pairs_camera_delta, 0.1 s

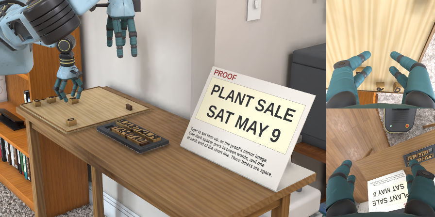R -111 -164 1362, 0 94 34, -30 -33 90, 112, tips 19 -66 131, 19 66 131, -19 66 131, -19 -66 131. L -381 -50 2084, -1 93 37, -73 25 -63, 39, tips 18 27 131, 19 -28 132, -19 -27 131, -19 27 131. Base. Camera 736, 0 -94 -34

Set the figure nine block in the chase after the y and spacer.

R: position x=+0 y=+0 z=+0 rotation rx=+0.0 ry=+0.0 rz=-0.1 thumb thumb_x=+0 thumb_y=+0 thumb_z=+0 index index_x=+0 index_y=+0 index_z=+0 middle middle_x=+0 middle_y=+0 middle_z=+0 ring ring_x=+0 ring_y=+0 ring_z=+0 | L: position x=-64 y=-22 z=+65 rotation rx=+1.0 ry=-1.9 rz=+0.9 grip=+1 thumb thumb_x=+0 thumb_y=+1 thumb_z=+0 index index_x=+0 index_y=+0 index_z=+0 middle middle_x=+0 middle_y=+0 middle_z=+0 ring ring_x=+0 ring_y=+0 ring_z=+0 | base forward=+0 left=+0 turn_left=+0.0
